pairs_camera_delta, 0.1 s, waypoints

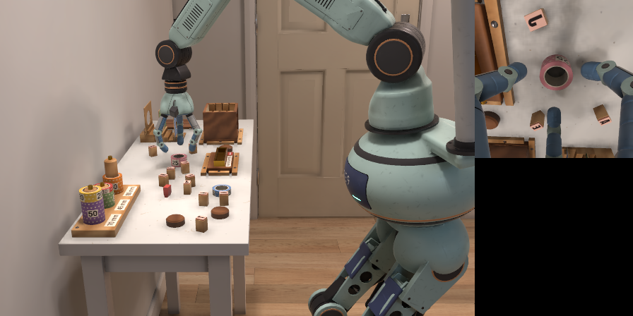R -160 -37 1498, 2 95 32, -88 -13 46, 66, tips 0 -41 146, 36 20 146, -35 21 146. Camera 501, -2 -95 -32

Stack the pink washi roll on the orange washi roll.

position x=+0 y=+7 z=+6 rotation rx=+0.3 ry=-0.1 rz=-0.1 grip=+1 thumb thumb_x=+0 thumb_y=-1 thumb_z=+0 index index_x=+1 index_y=+1 index_z=+0 middle middle_x=-1 middle_y=+1 middle_z=+0
